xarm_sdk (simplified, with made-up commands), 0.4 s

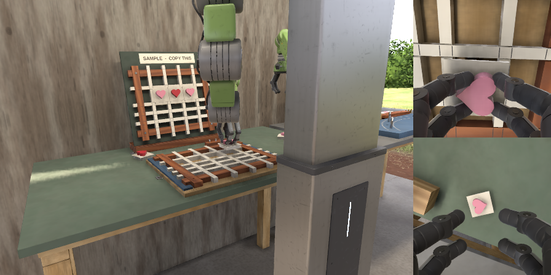R 502 -444 1101, 0 0 -100, 90 44 0, 35, tips 18 -25 146, 18 25 146, -18 25 146, -18 -26 146. L 398 -35 923, 0 1 -100, 100 1 0, 18, tips 18 17 146, 18 -16 145, -18 -17 146, -18 17 146. Base. Camera -524 587 1210, 85 -47 -24, -50 -87 -3
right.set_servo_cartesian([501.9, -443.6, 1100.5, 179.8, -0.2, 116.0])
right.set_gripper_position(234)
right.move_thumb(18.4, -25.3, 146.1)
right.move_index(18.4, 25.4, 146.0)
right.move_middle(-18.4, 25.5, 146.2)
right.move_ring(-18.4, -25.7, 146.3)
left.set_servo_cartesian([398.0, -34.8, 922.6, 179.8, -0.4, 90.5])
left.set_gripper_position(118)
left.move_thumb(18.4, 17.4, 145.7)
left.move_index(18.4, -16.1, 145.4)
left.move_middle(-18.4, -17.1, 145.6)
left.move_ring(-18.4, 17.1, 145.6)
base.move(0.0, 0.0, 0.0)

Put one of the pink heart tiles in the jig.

right.set_servo_cartesian([501.9, -444.0, 1100.4, 179.9, -0.1, 116.0])
right.set_gripper_position(232)
right.move_thumb(18.4, -24.8, 146.1)
right.move_index(18.4, 25.5, 145.9)
right.move_middle(-18.4, 25.6, 146.1)
right.move_ring(-18.4, -25.5, 146.2)
left.set_servo_cartesian([397.0, -36.2, 904.6, 179.7, -0.6, 91.7])
left.set_gripper_position(19)
left.move_thumb(17.7, 0.3, 138.6)
left.move_index(19.4, 8.9, 133.5)
left.move_middle(-17.4, 7.8, 133.6)
left.move_ring(-17.4, -7.9, 134.6)
base.move(0.0, -0.1, 0.0)
